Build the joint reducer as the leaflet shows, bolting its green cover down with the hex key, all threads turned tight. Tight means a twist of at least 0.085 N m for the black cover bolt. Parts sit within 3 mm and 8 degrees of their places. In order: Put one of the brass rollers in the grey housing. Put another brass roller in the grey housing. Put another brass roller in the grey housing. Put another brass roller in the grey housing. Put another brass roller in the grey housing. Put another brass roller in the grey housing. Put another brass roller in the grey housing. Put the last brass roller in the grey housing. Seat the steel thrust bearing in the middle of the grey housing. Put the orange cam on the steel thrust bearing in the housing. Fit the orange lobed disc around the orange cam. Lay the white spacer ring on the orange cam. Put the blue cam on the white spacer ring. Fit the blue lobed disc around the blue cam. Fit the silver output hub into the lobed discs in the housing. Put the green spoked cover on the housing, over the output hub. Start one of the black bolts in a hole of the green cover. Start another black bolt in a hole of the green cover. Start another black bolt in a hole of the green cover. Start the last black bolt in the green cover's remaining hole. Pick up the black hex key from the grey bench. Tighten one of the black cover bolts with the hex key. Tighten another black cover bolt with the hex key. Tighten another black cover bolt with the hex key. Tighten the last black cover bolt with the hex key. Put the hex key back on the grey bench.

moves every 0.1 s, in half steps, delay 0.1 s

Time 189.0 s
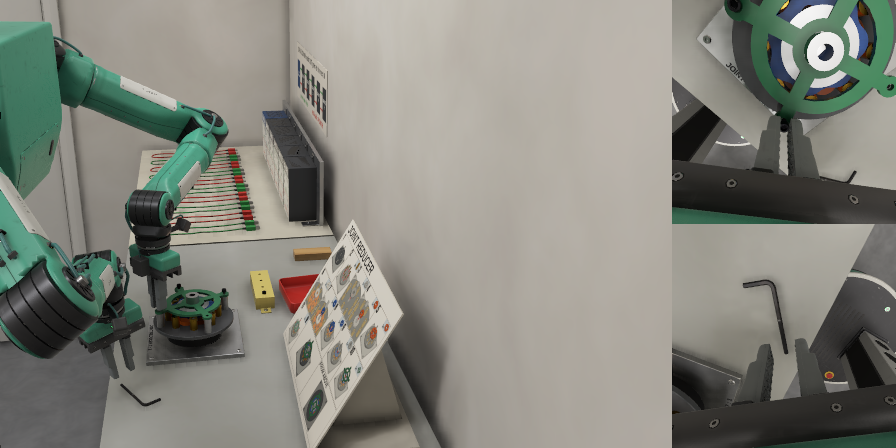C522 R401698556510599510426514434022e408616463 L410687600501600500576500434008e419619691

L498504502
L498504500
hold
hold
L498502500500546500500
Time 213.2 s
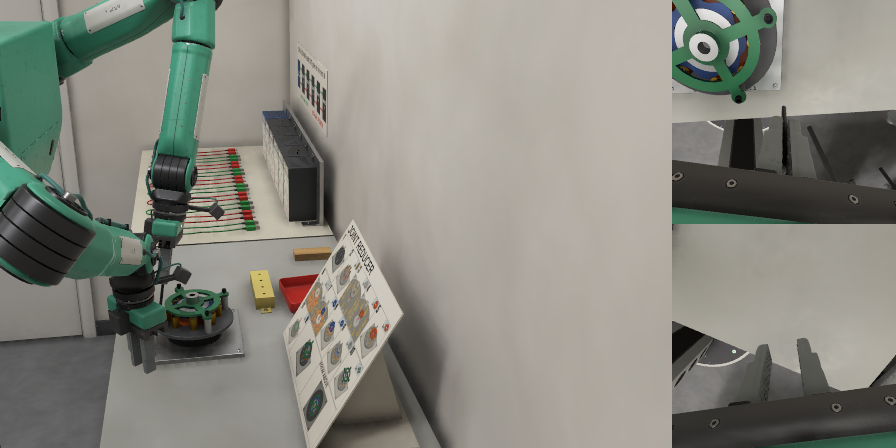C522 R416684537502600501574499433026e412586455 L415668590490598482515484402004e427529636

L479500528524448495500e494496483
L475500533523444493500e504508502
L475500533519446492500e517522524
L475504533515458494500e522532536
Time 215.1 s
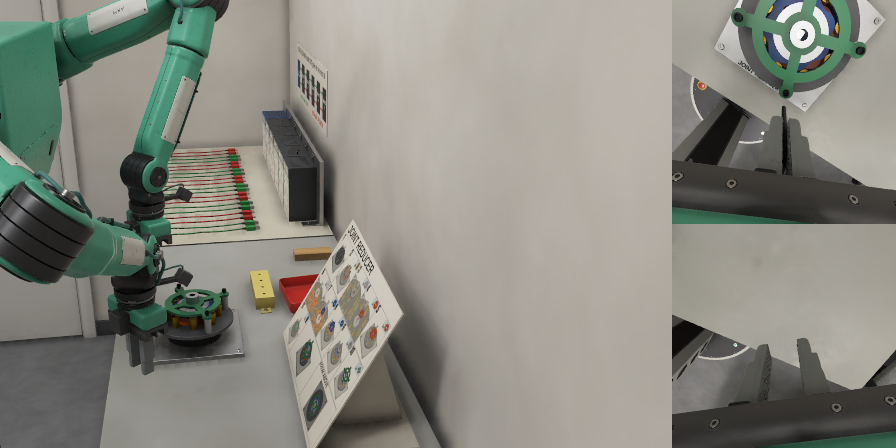C522 R416684537500600500574500433026e412586455 L408669599500600500561500421004e431536641

L509522509e520544538
L502518504e515538525
L496514500e512532521
L496512500e510528521
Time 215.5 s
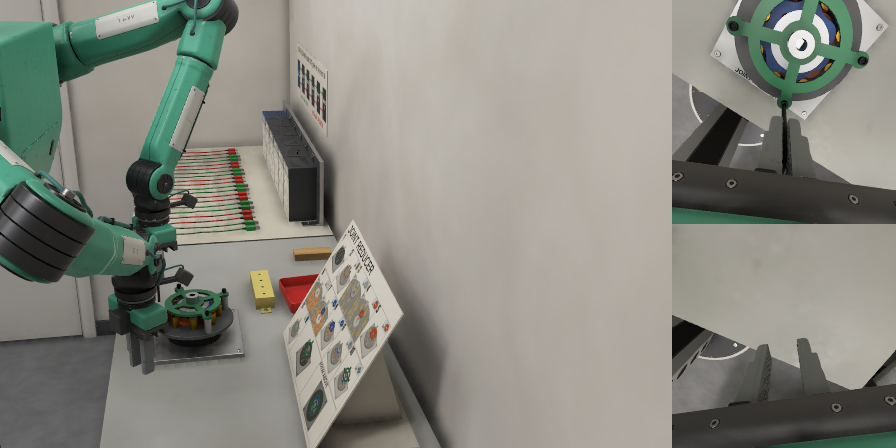C522 R416684537500600500574500433026e412586455 L410673601500600500561500421004e434542647

L498510500e508528519
L498512502e508528517
Le506516513
hold
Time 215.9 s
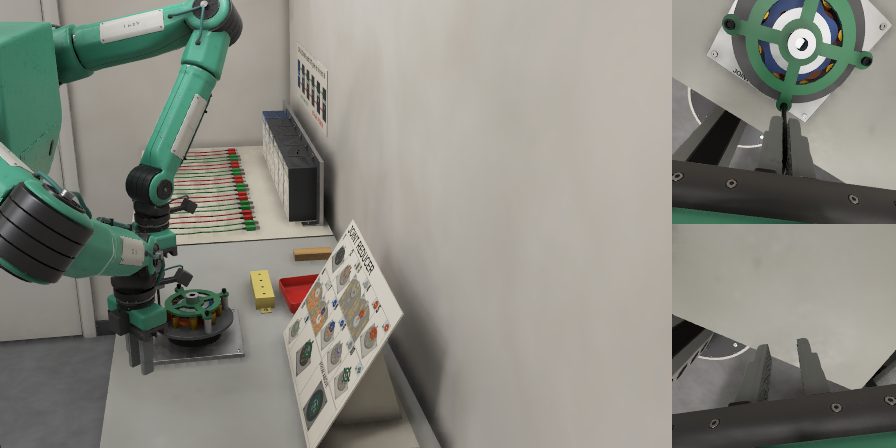C522 R416684537500600500574500433026e412586455 L410676601500600500561500421004e436548651

hold
L496500500500548500500e508532539
L496500500500598500500e513568577
L496500500498618500500e508592590
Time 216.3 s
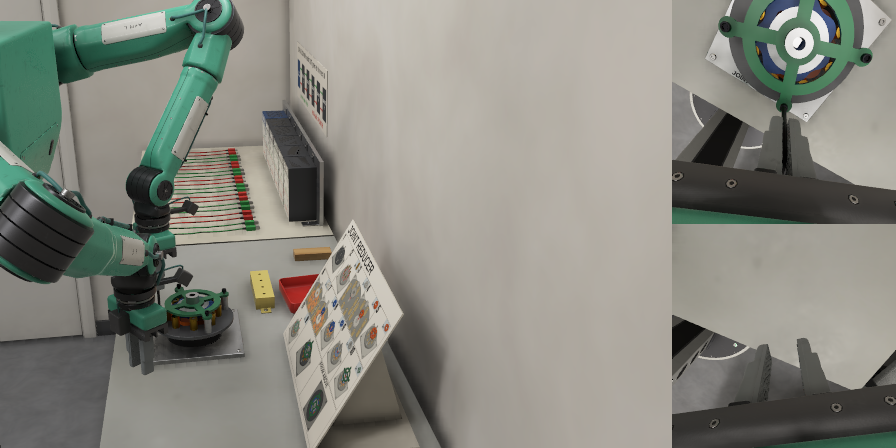C522 R416684536500600500574500433026e412586455 L410676600500600501550500413004e436551654

L498500502498620500500e502576568
L498500500498620500500e500538538
L496500500498620500500e499510510
L496500500500620500500e500502500
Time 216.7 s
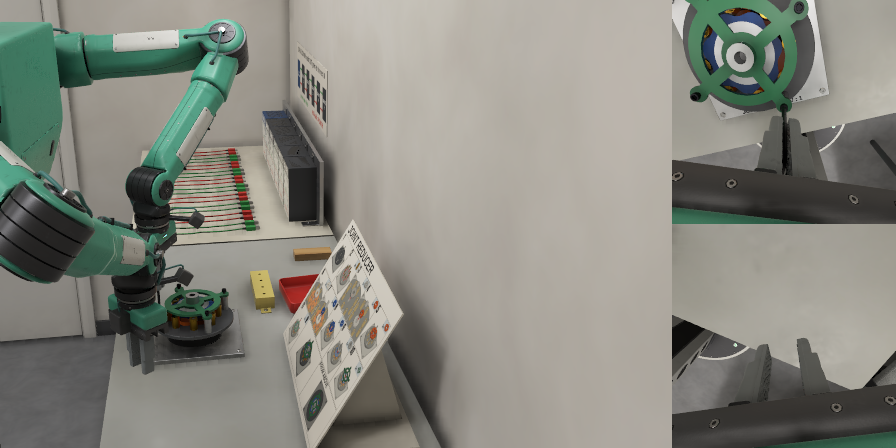C522 R416684537500600500574500433026e412586455 L410676601500600500466500406004e437565668

L496500500500620500500e500504502
L496500500498620500500e500498502
L496500500498620500500e499508508
L496500500498620500500
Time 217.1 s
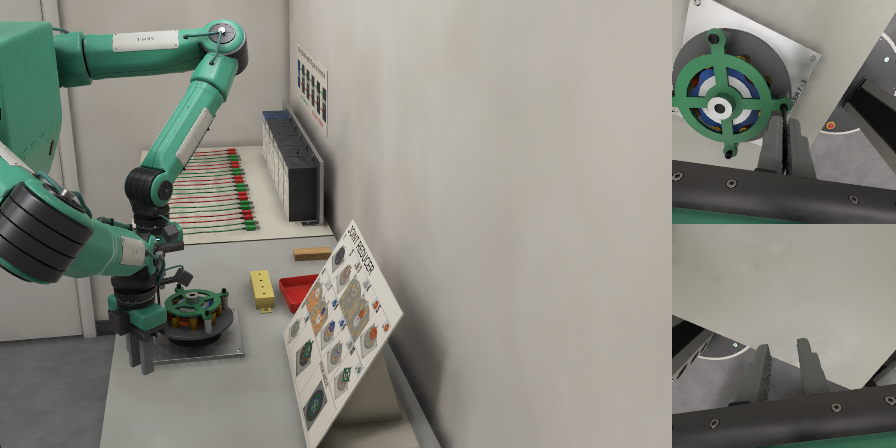C522 R416684537500600500574500433026e412586455 L410676600501600501405501467004e437565667

L496500500498620502500e500498504
L496500500500618502500e500500498
L496500502500620500500e501504506
L496500502498620500500e499506506
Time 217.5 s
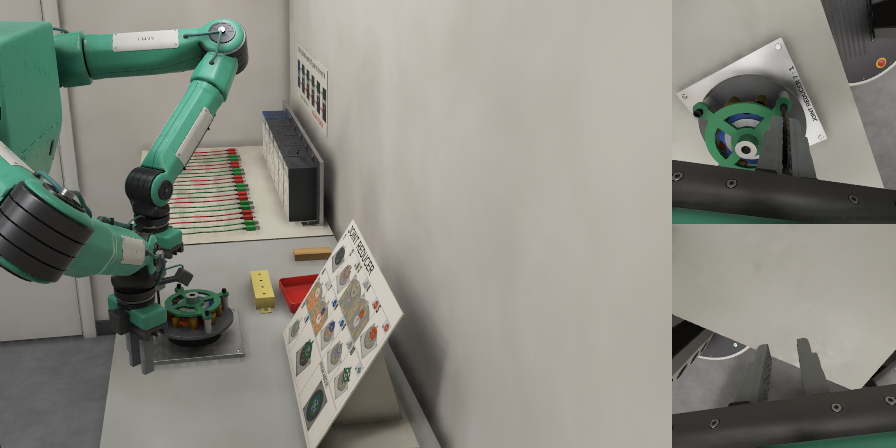C522 R416684537500600500574500433026e412586455 L410676600501600501421500561004e437564667

L496500502498620502500e498504504
L496500502500620502500e498508504
L496500502500620500500e500498498
L496500502500620500500e500500500
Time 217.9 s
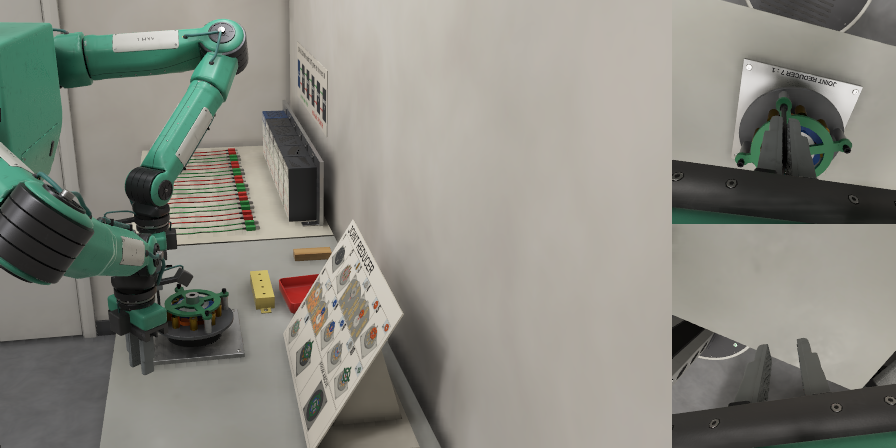C522 R416684537500600500574500433026e412586454 L410677601501600500487500599004e437565668

L496500502500620502500e499496494
L496500502500620502500e500500502
L496500502500622500500e500502502
L496500502500620500500e500504502
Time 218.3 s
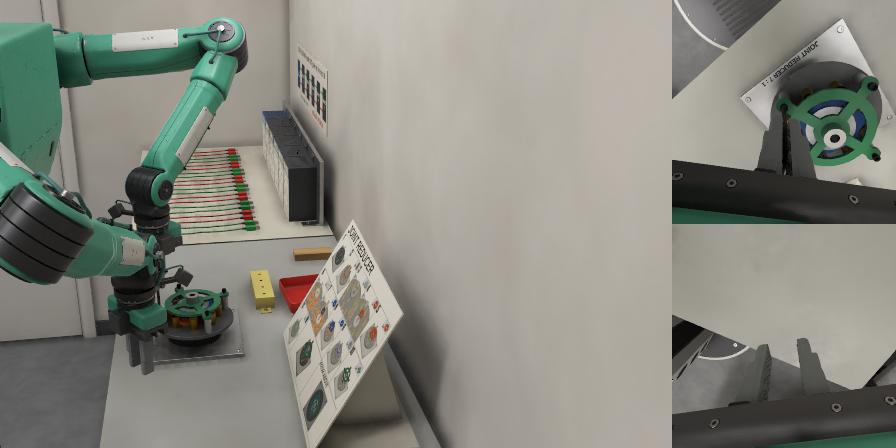C522 R416684537500600500574500433026e412586455 L410677601501600500568500574004e437564667

L498500502500612500500
L498500502500570502500
L498500502500526500500
hold
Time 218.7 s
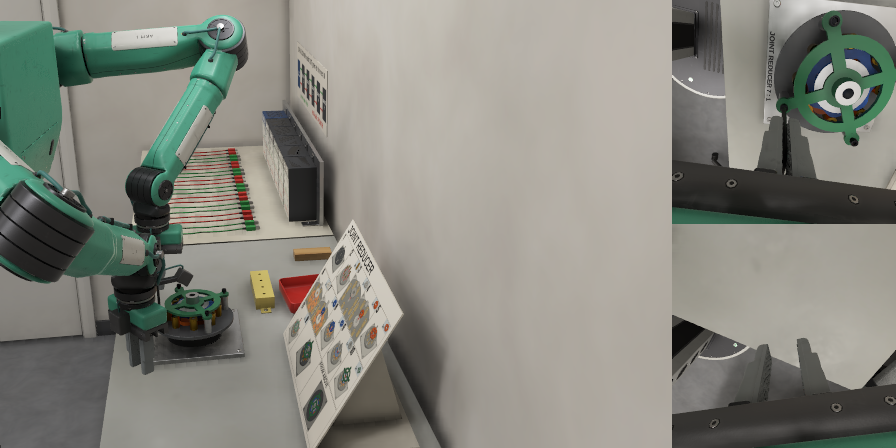C522 R416684537500600500574500433026e412586455 L410677601500600500600500508004e437562665

L496500502500500500500
hold
hold
L496492502
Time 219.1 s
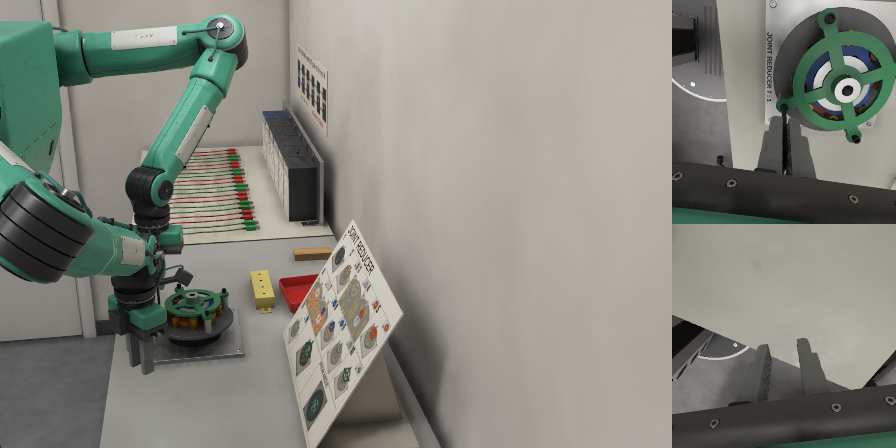C522 R416684537500600500574500433026e412586455 L410677601501600500600499507004e437562665

L496486502500492500500
L496488502500452500500
L498494502500406500500
L498500502500384500500
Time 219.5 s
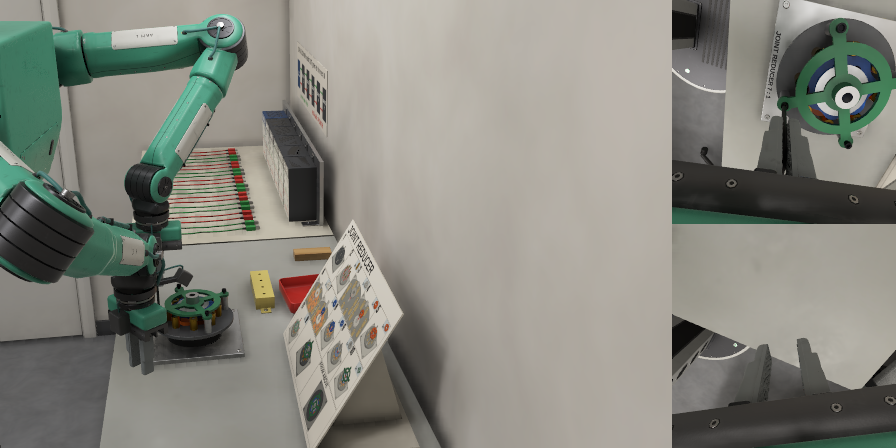C522 R416684537500600500574500433026e412586455 L409675601500600500595499530004e437562667

L500500502500380500500
L498500500500380500500e494544533
L496498500500382500500
L496498500500382500500
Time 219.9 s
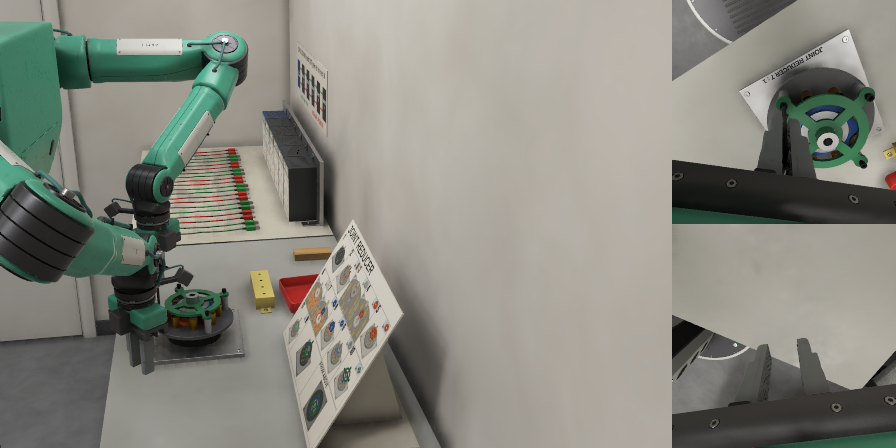C522 R416684537500600500574500433026e412586455 L410675601500600500527500596004e436575676

L498498500500382500500
L498500502500380498500e489548523
L498500502500380498500
L498500500500380500500
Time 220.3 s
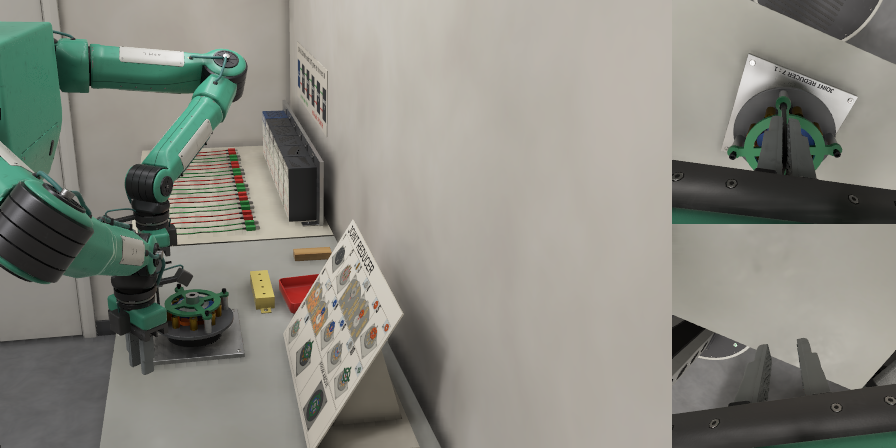C522 R416684537500600500574500433026e412586455 L409675601501600500452500588004e434582681

L498498500500380500500e484550520
L498498502500380500500
L498500502500380500500e482546520
L498500502500380500500
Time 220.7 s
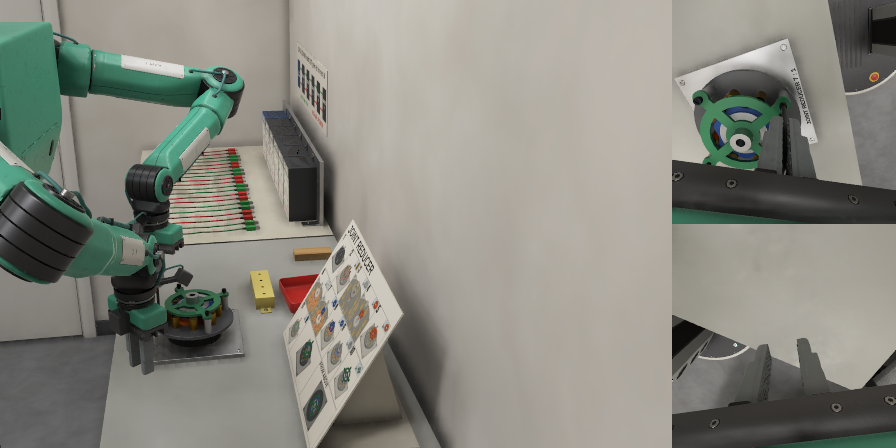C522 R416684537500600500574500433026e412586455 L410675600500600500402500518004e431593686

L498498500500382500500
L498498502500382500500
L498500502502380500500e479546510
L498500502502378500500
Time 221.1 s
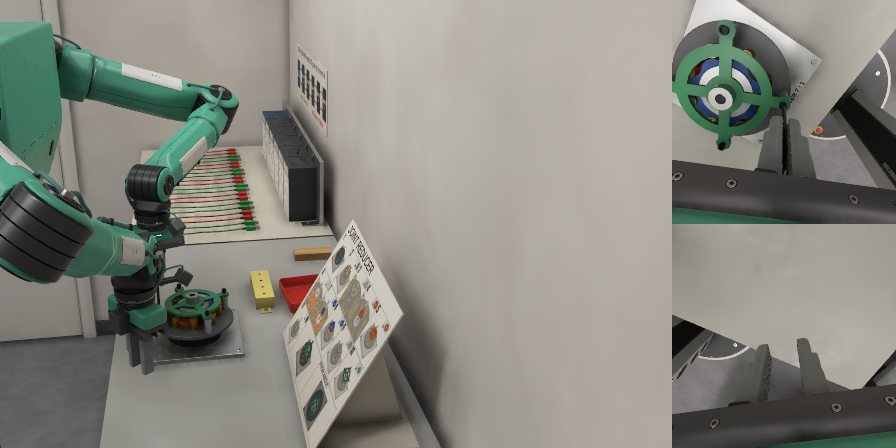C522 R416684537500600500574500433026e412586455 L410675601500600500431500428004e425606691

L500500500502382498500
L498500502500380498500
L498498502500380500500e471550507
L496498502500380500500
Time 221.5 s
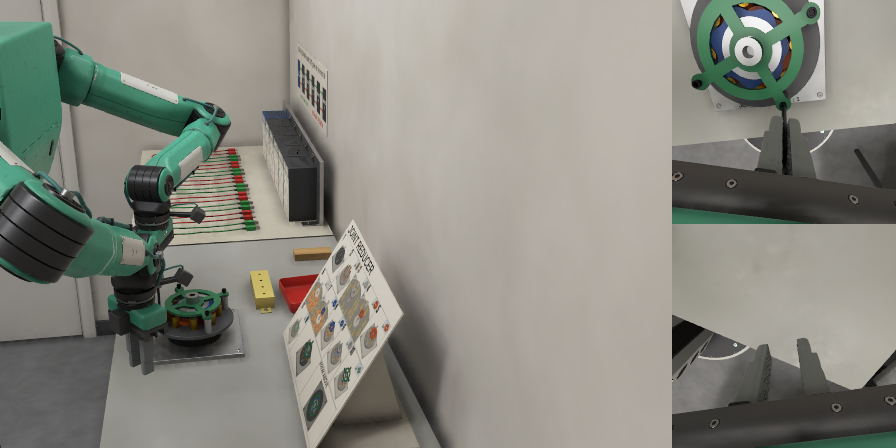C522 R416684537500600500574500433026e412586455 L410675601500600500501500400004e421615692

L498500502500390500500
L498502502500428500500
L498502502
L498502500
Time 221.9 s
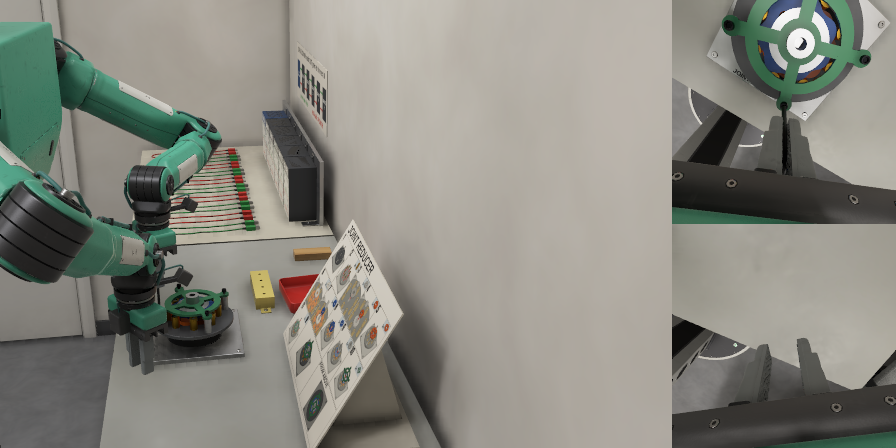C522 R416684537500600500574500433026e412586455 L410675601500600500561500421004e414625693

L498504500500500500500
L498506500
L496506502
hold
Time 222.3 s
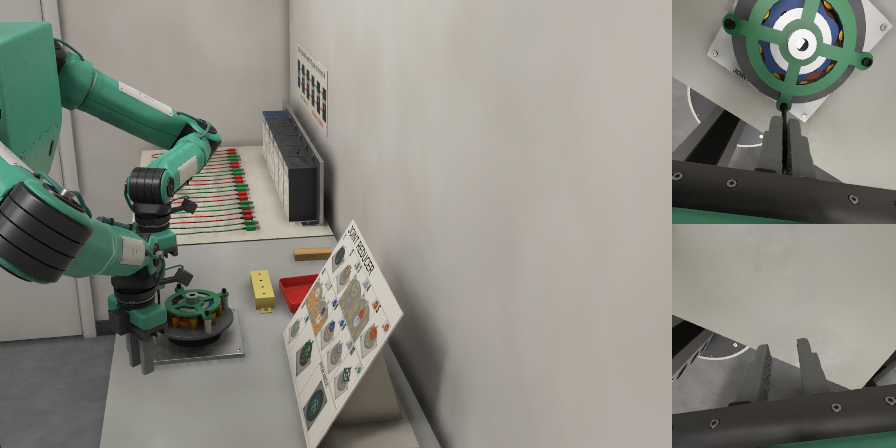C522 R416684537500600500574500433026e412586455 L410676601500600500561500421004e414625693

hold
hold
L498500500500538500500e516476498
L498500500500576500500
L498500500500592500500
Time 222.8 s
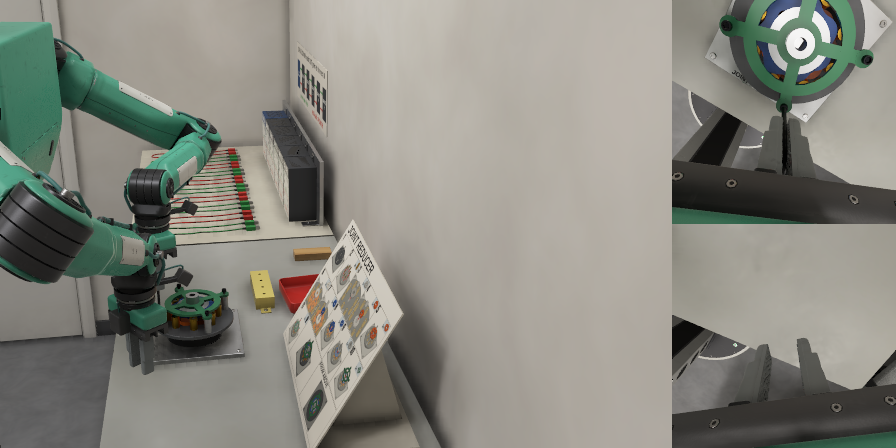C522 R416684537500600500574500433026e412586455 L410677601500600500545500411004e417621693

L496500500500592500500
L496500502498592500500
L496498502498586500500e524458495
L496492502500554500500
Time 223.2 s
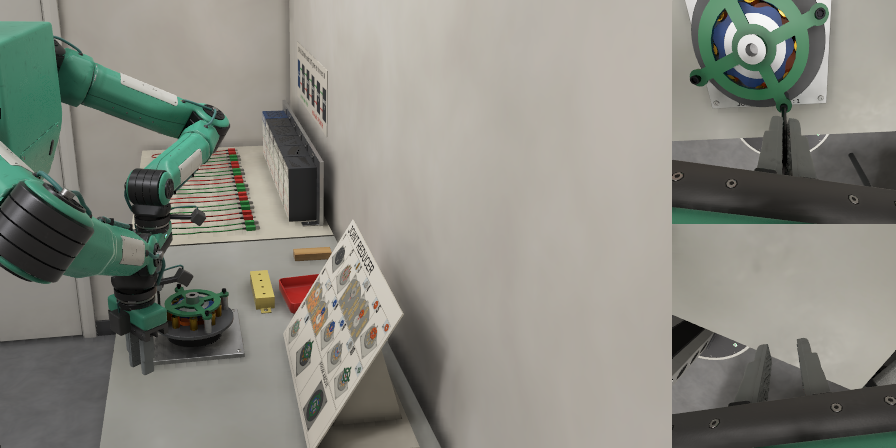C522 R416684537500600500574500433026e412586455 L410677601500600500479500402004e422613692

L498486500500512500500
L498488500500462500500
L498496502500422500500
L498500504500402500500
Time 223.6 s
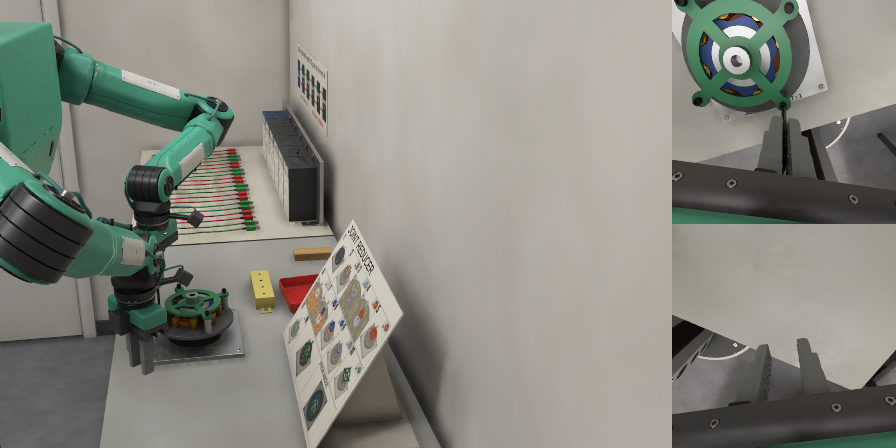C522 R416684537500600500574500433026e412586455 L410675600500600500484500401004e421615692

L498498502500400500500e474540505
L498498502502400500500
L498500502502406500500
L498502502500440498500
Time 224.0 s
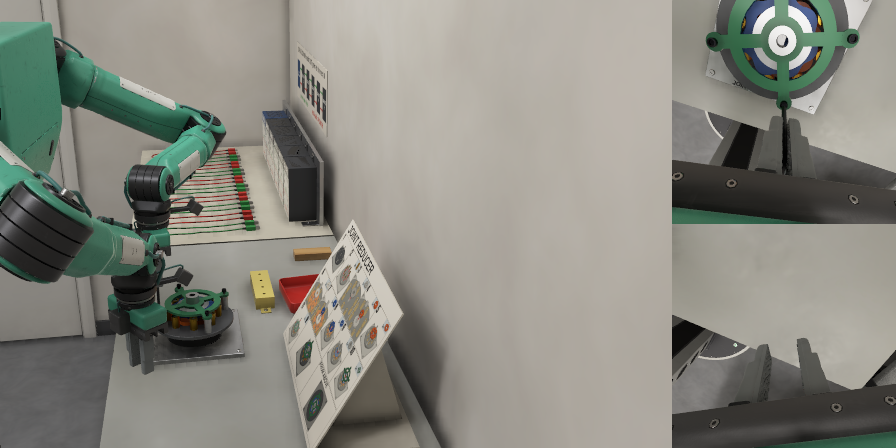C522 R416684537500600500574500433026e412586455 L410675601500600500546500411004e417621693

L498502502500478498500
L498504502
L498506500
L498506500
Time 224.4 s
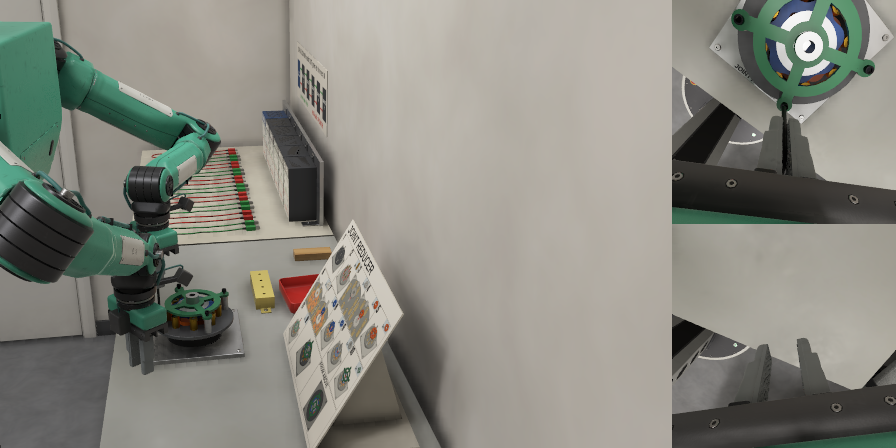C522 R416684537500600500574500433026e412586455 L410676601500600500568500427004e414625693

L496504502
L496502502
hold
hold
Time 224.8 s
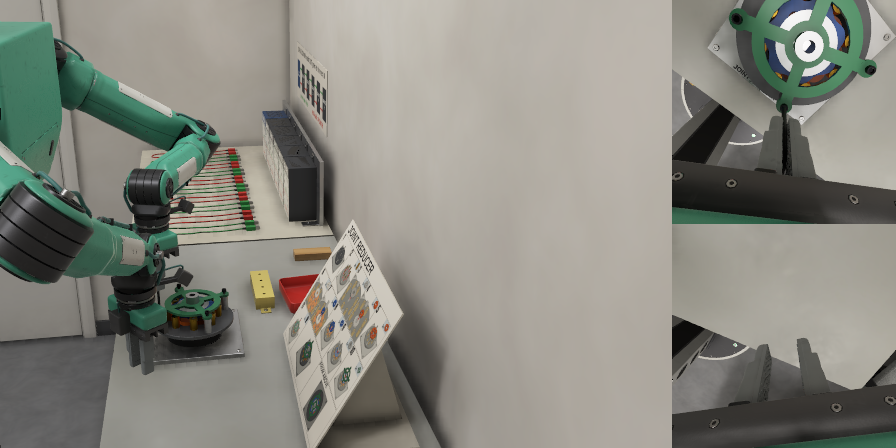C522 R416684537500600500574500433026e412586455 L410677601501600500568500427004e414626693

L498500502500548500500e518474500
L498500502500598500500
L498500500500620500500
L498500500500620500500e533444492
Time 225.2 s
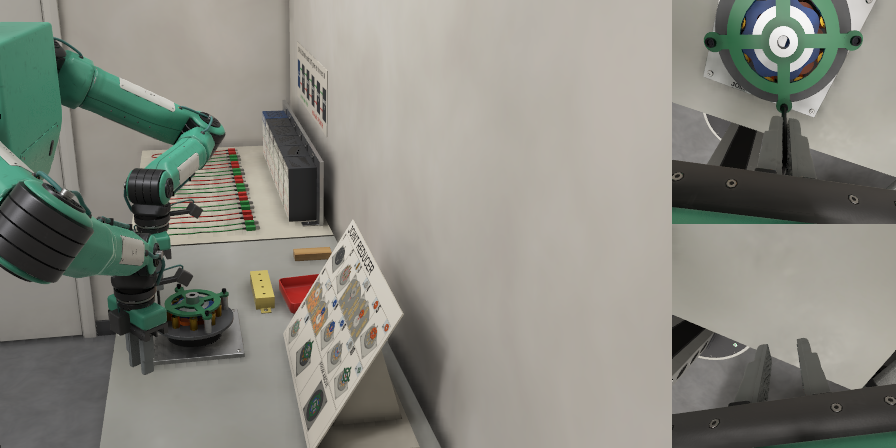C522 R416684537500600500574500433026e412586455 L410677601501600500518500402004e419618693

L496500500500620500500
L496500500500620500500
L496500502500620500500
L496500502500620500500e527446487
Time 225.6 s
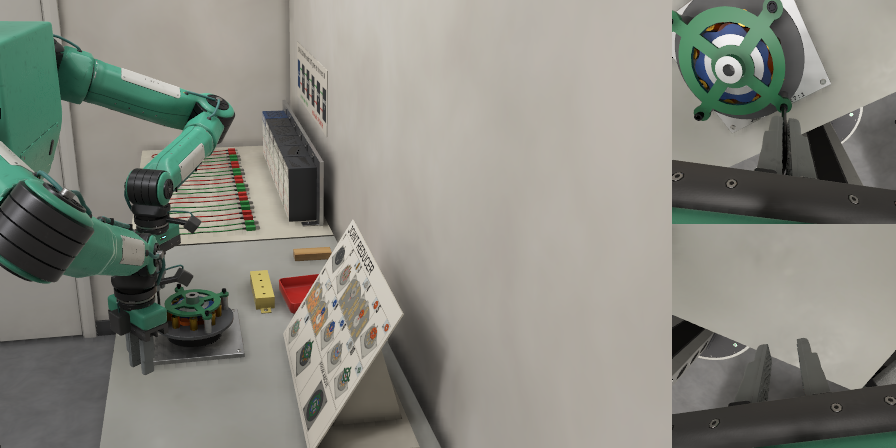C522 R416684537500600500574500433026e412586455 L410677601501600501444501417004e424610691

L496500502500620500500
L496500500500618502500
L496500500500620502500e522448481
L496500502500620500500
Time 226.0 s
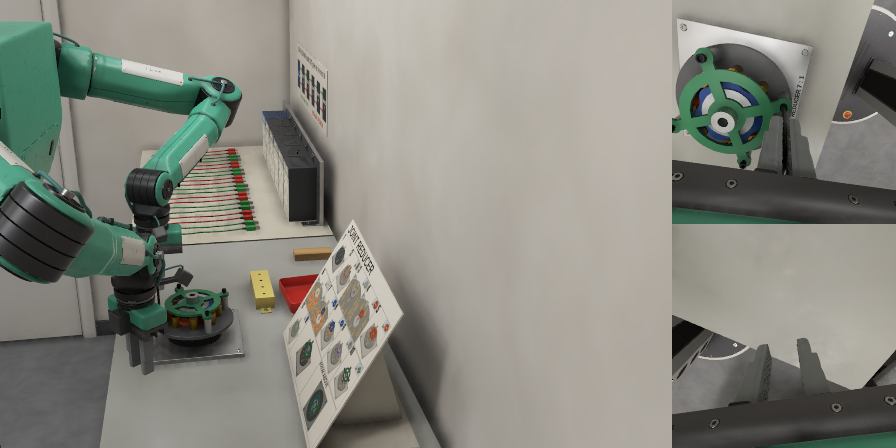C522 R416684537500600500574500433026e412586455 L410677601500600500400500501004e430596686

L496500502500620500500
L496500502500620502500e517448476
L496500502500620502500
L496500502500620500500
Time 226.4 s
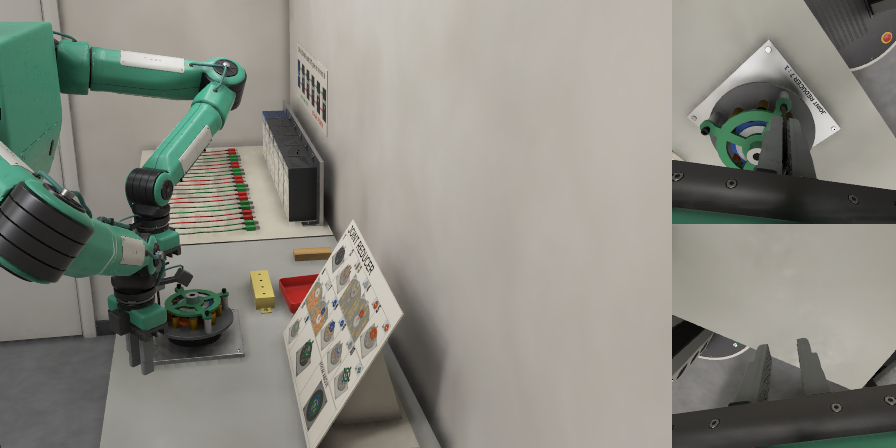C522 R416684537500600500574500433026e412586455 L410677601501600500438500578004e434585682

L496500502500620500500e513450470
L496500502500618500500
L496500502500618502500
L496500502500622502500
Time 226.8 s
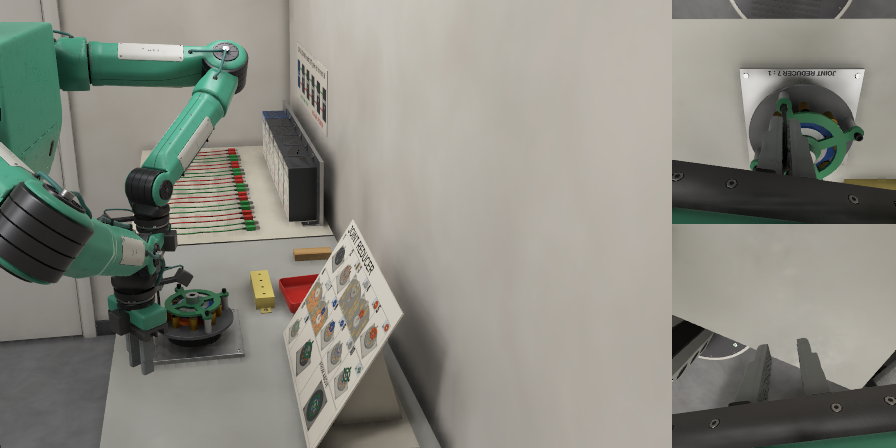C522 R416684537500600500574500433026e412586455 L410677601501600500510500600004e436577677

L496500502500620500500e506452461
L496500502500618500500
L496500502502620500500
L496500502500612500500e501456458
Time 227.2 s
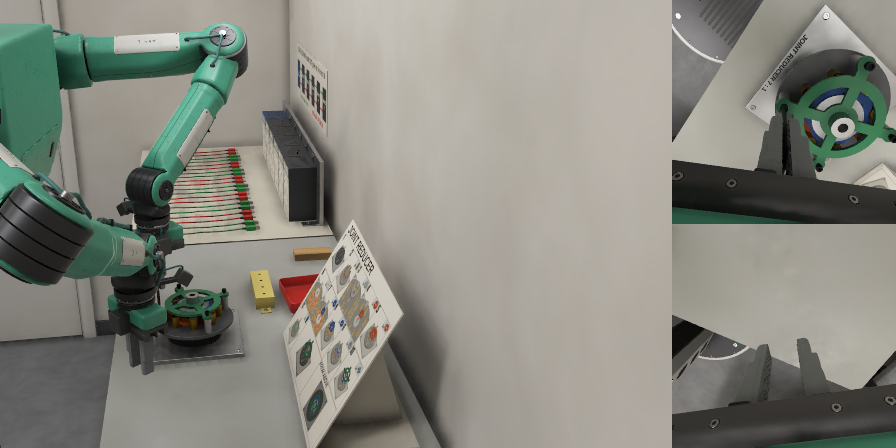C522 R416684537500600500574500433026e411586454 L410677601500600500589500546004e437565667

L496494502500572500500
L496486502500518500500
L496488502500456500500
L498494502500406500500
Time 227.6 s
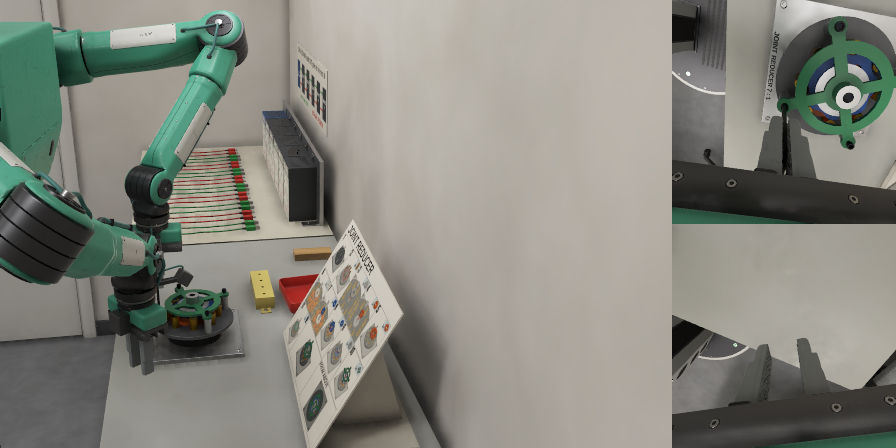C522 R416684537500600500574500433026e412586455 L410675601501600500598499522004e437560664

L498498502500384500500e498546536
L498498500500380500500
L498500500500382500500
L498500500500382500500e493548531
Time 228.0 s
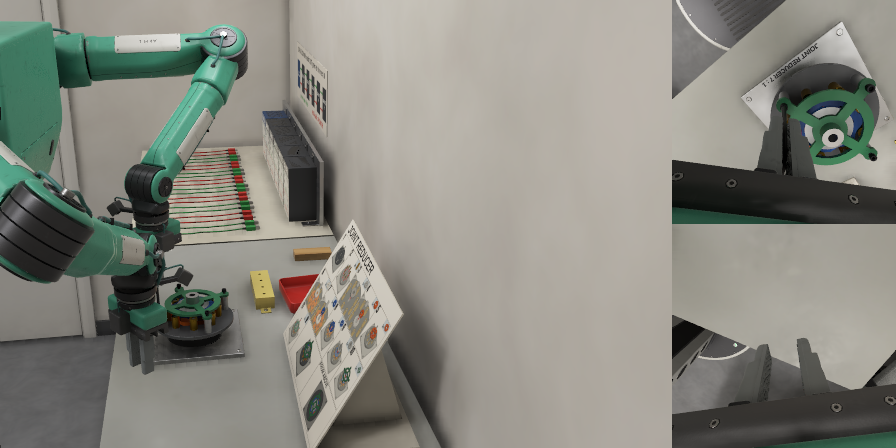C522 R416684537500600500574500433026e412586455 L409675601500600500549500587004e437568671

L498498500500380500500
L498498500500380500500
L498500502500380500500e489546529
L498500502500380498500
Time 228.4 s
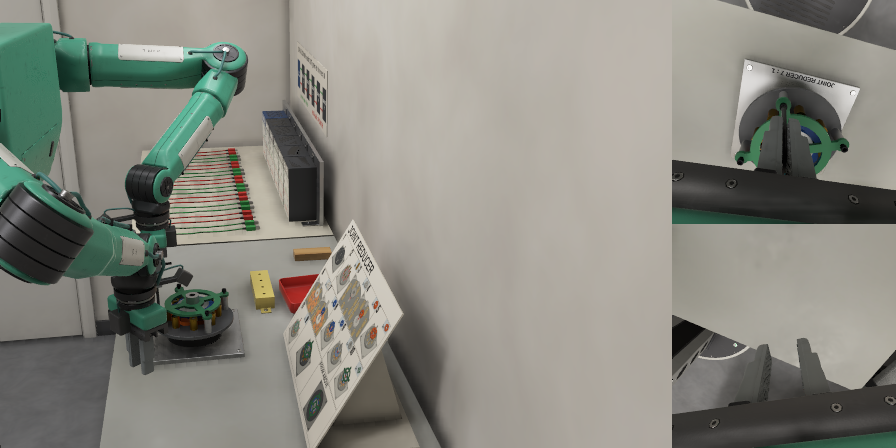C522 R416684537500600500574500433026e411586454 L409675600500600500464500593004e435578679

L498498500500380498500
L498500500500382500500e487546524
L498500502500380500500
L498498502500380500500
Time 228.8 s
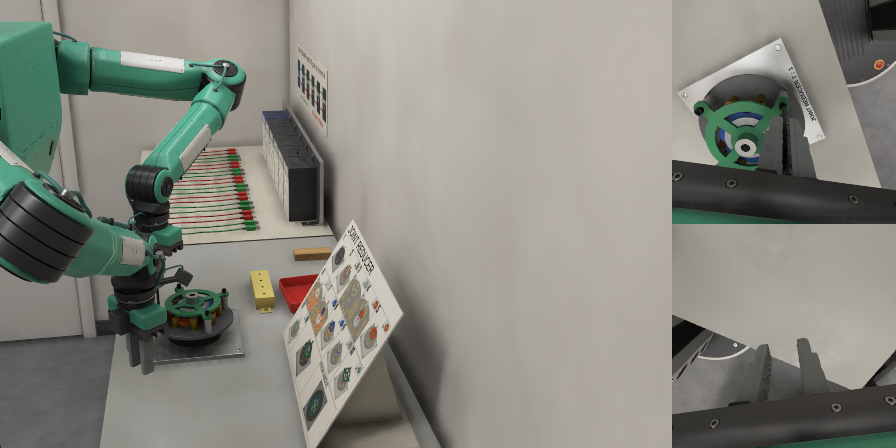C522 R416684537500600500574500433026e412586455 L410675601500600500402500520004e432591685

L498498502500382500500
L498500502500380500500e480548518
L498500502502380500500
L498498502502380498500
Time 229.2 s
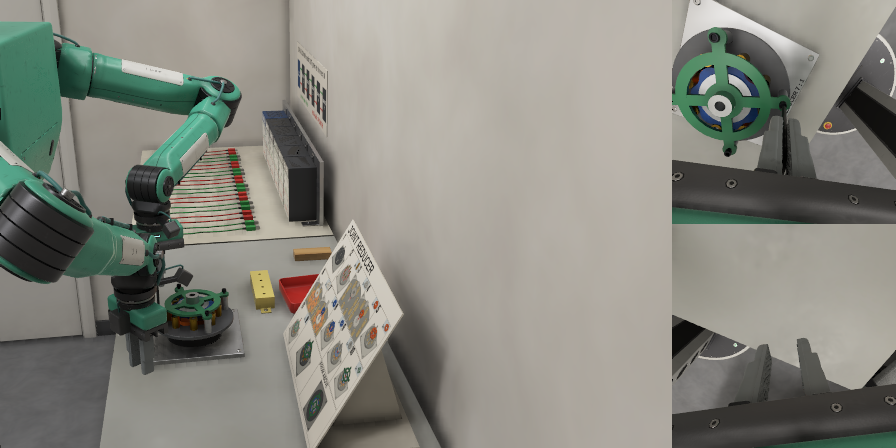C522 R416684537500600500574500433026e412586455 L410675601500600500416500446004e429599689

L498500500500380498500
L498500502500380500500e475548511
L498500502500380500500
L498498502500382500500
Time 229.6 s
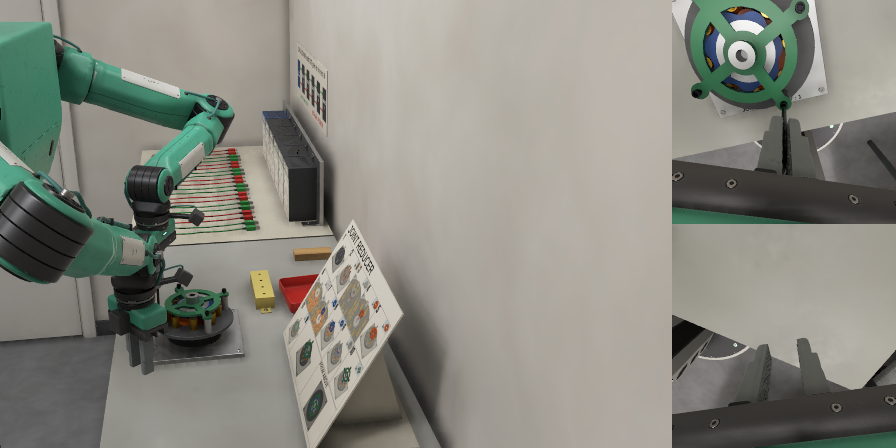C522 R416684537500600500574500433026e412586455 L410675601500600500489500401004e423610692

L498498502500380500500e470550505
L498500502502386500500
L498502502502430500500
L496502502500474500500
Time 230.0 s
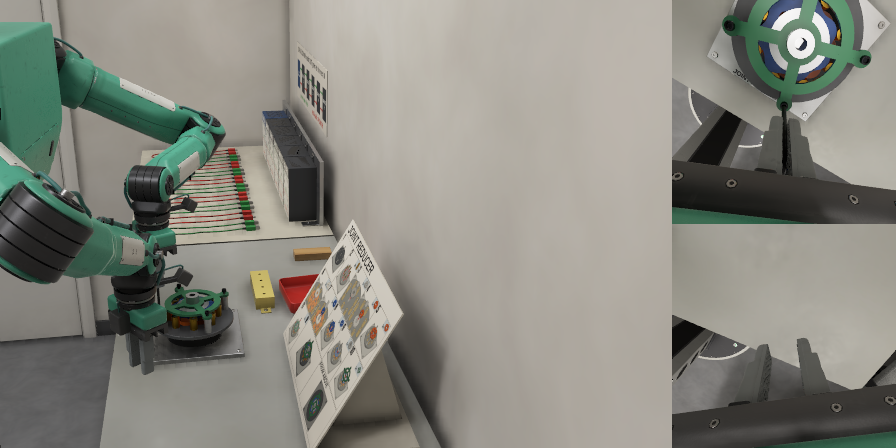C522 R416684537500600500574500433026e412586455 L410675601500600500565500424004e417621693

L498502500
L498506500
L498506502
L496504502
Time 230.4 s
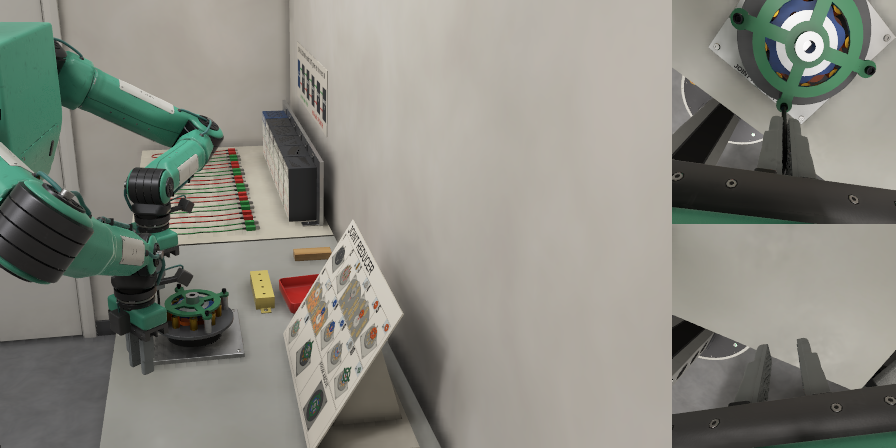C522 R416684537500600500574500433026e412586455 L410676601500600500569500427004e416623693

L496502502
hold
hold
L498500500500548500500
L498500500500598500500e530452495
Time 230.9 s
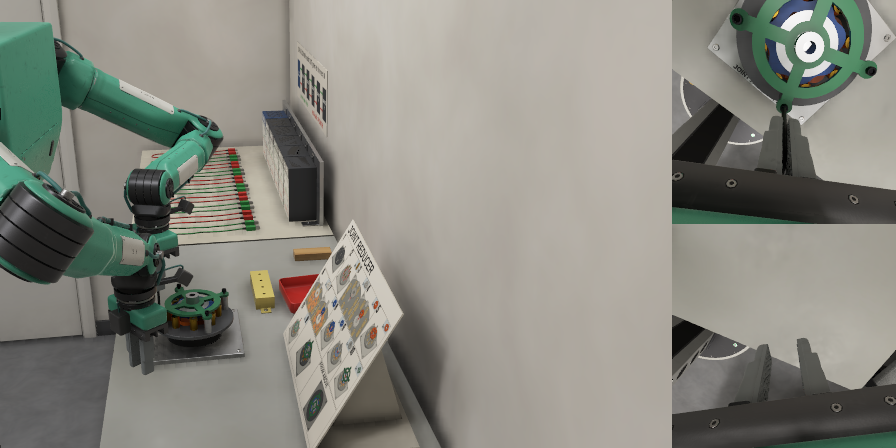C522 R416684537500600500574500433026e412586455 L410677601501600500566500425004e417622693

L498500500500620500500
L496500502500620500500
L496500502500618500500
L496500500500618500500e531446487
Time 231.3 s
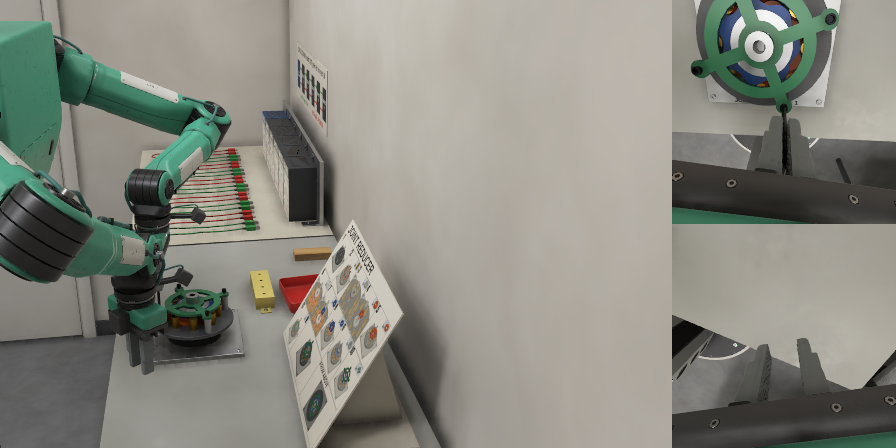C522 R416684537500600500574500433026e412586455 L410677601501600500496500400004e422613692

L496500500500620500500
L496500500500620500500
L496500500500618500500e522450483
L496500500500620500500
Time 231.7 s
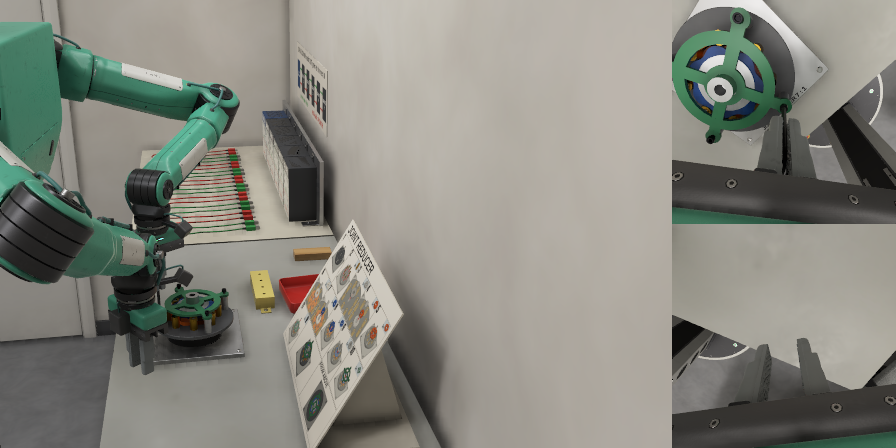C522 R416684537500600500574500433026e412586455 L410677601501600500414501448004e429599688

L496500502500620502500
L496500502500622502500e519446476
L496500502500620500500
L496500502500620500500
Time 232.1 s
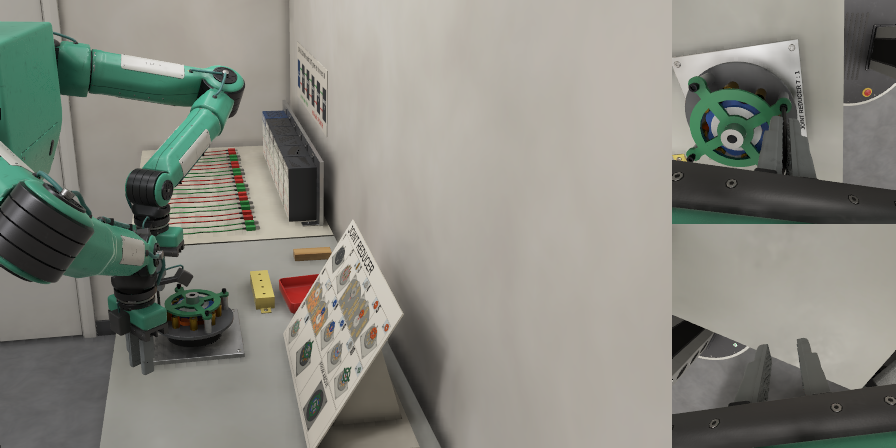C522 R416684537500600500574500433026e412586455 L410677601501600500406500534004e433588683

L496500502500620500500e513452474
L496500502500620502500
L496500502500620502500e510452467
L496500502500618500500
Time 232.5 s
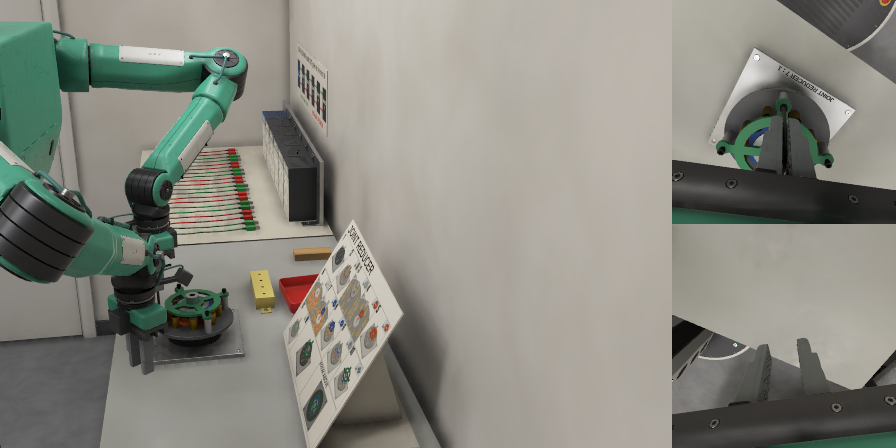C522 R416684537500600500574500433026e412586455 L410677601501600500457500590004e435580679

L496500502500620500500e508450461
L496500502500620500500
L496500502500620500500
L496500504500620500500e501472476
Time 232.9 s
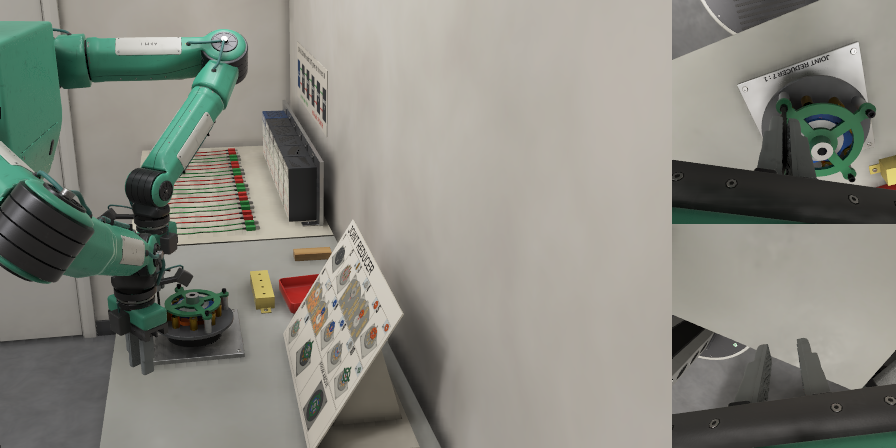C522 R416684537500600500574500433026e412586455 L410677601501600500542500591004e437569671

L496500504500622500500e500482484
L496500504500612500500
L496494502502570500500
L496486502502518502500
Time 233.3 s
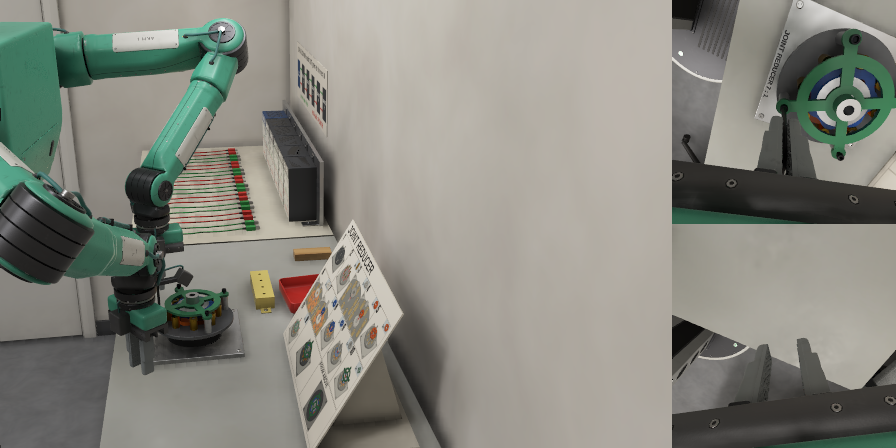C522 R416684537500600500574500433026e412586455 L410677601501600499596499527004e437563667

L496488502502456502500
L498494502500406500500
L498498500500384498500
L498498500500380498500
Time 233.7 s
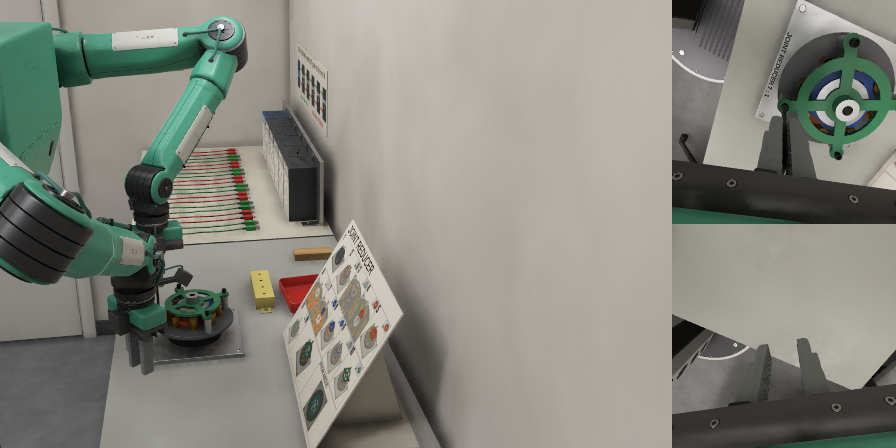C522 R416684537500600500574500433026e412586455 L409675601500600501581500558004e437567671

L498500500500380500500e494548533
L498500500500380500500
L498498500500382500500
L498498500500382500500
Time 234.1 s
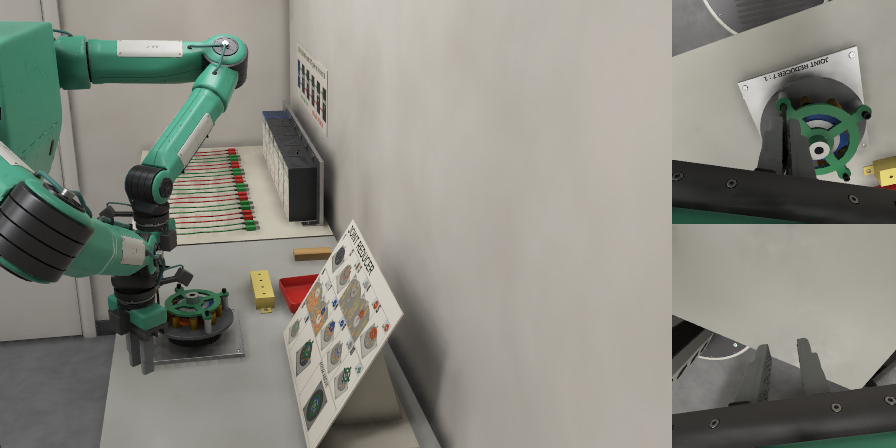C522 R416684537500600500574500433026e412586455 L409675601500600501507499600004e435578678

L498500502500380498500e489546529
L498500502500378498500
L498498500500380500500
L498498500500382500500
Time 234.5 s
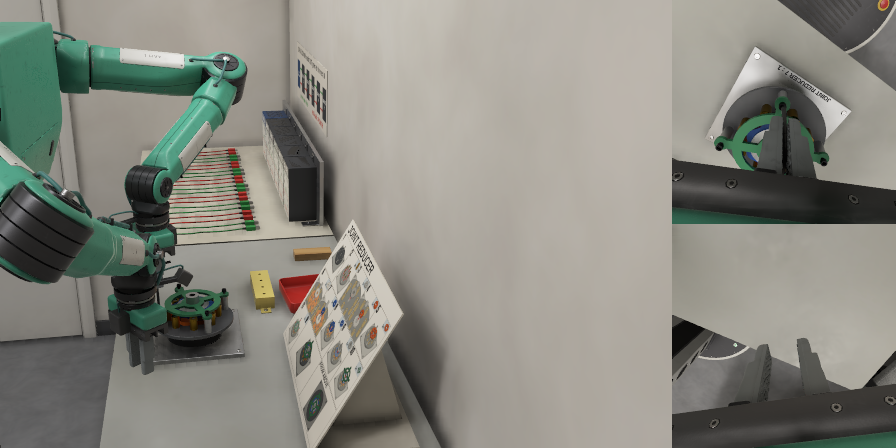C522 R416684537500600500574500433026e412586455 L409675601500600500427500568004e433589684

L498500502500382500500e482548520
L498500502500380498500
L500500502500380498500
L498500502500380500500e479546514
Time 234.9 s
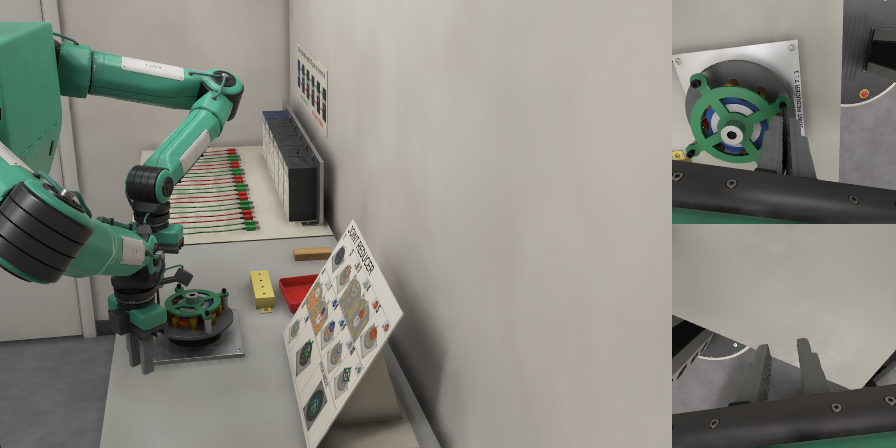C522 R416684537500600500574500433026e412586455 L410675601500600500401500487004e429599688

L500498502500380500500
L498498502502380500500
L498500502502380500500
L498500502500380500500e473550511
